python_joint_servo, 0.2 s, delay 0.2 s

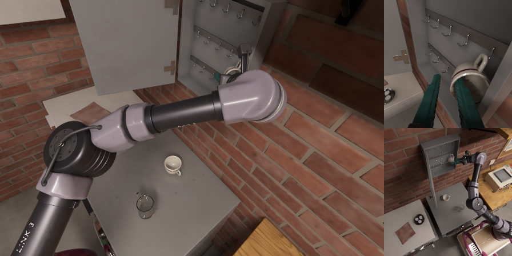R joints -41 65 -107 74 6 -129 -23, 960 113 601, 54 75 -38, 80 -59 -3, 25. Camera 526 -192 903, 51 47 -72, 75 -65 11
arm.servo_j([-0.721, 1.131, -1.876, 1.293, 0.100, -2.246, -0.404])
arm.gripper.move(0.025)

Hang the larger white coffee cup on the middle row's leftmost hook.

arm.servo_j([-0.722, 1.107, -1.866, 1.313, 0.090, -2.276, -0.405])
